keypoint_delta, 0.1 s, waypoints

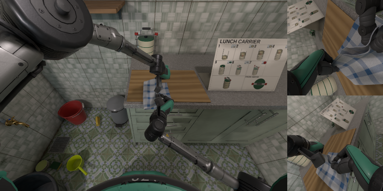R 81 399 363, -29 28 91, 96 11 27, 0, tips 14 38 125, 17 51 125, 7 45 63, -10 43 56, -22 42 51. L 87 403 515, -32 71 62, -95 -24 -22, 0, tips 14 -40 126, 17 -54 126, 6 -45 62, -10 -43 56, -22 -42 51. Base. Head 0 45. Camera 1389, 0 74 67, 100 0 0

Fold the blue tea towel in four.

R511511500497496501497499500t503520493i504481492m500500501r500500500l501498501 L515513499490494501490496501t502475491i503523490m500500501r500500500l501501501 B500500500
